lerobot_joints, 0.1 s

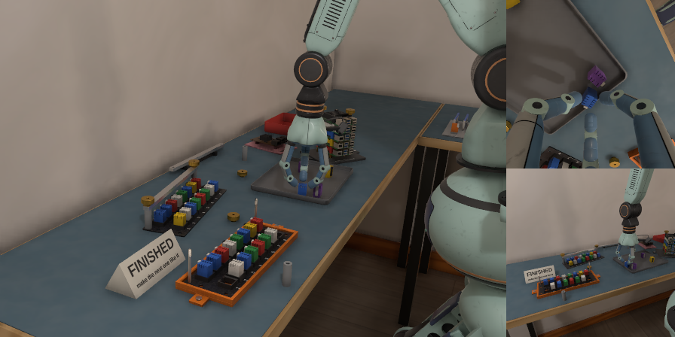R joints -8 24 131 -4 17 -100, 340 52 47, 1 0 -100, -36 93 0, 28, tips 0 -22 147, 19 11 147, -19 11 146. Torso joints 275. Base. Camera -42 1105 465, 41 -85 -34, -89 -45 5
{"j1.pos": -8.1, "j2.pos": 23.8, "j3.pos": 131.1, "j4.pos": -3.6, "j5.pos": 16.8, "j6.pos": -99.7, "grip.pos": 20, "thumb_x.pos": 0.0, "thumb_y.pos": -22.0, "thumb_z.pos": 146.6, "index_x.pos": 19.0, "index_y.pos": 11.0, "index_z.pos": 146.9, "middle_x.pos": -18.9, "middle_y.pos": 10.9, "middle_z.pos": 146.4, "t1.pos": 274.8, "forward.pos": 0.0, "left.pos": 0.0, "turn_left.pos": 0.0}

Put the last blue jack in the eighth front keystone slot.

{"j1.pos": -8.0, "j2.pos": 25.7, "j3.pos": 131.0, "j4.pos": -4.1, "j5.pos": 14.9, "j6.pos": -99.1, "grip.pos": 20, "thumb_x.pos": 0.0, "thumb_y.pos": -22.1, "thumb_z.pos": 146.6, "index_x.pos": 18.6, "index_y.pos": 11.5, "index_z.pos": 147.0, "middle_x.pos": -19.5, "middle_y.pos": 10.6, "middle_z.pos": 147.0, "t1.pos": 274.8, "forward.pos": 0.0, "left.pos": 0.0, "turn_left.pos": 0.0}
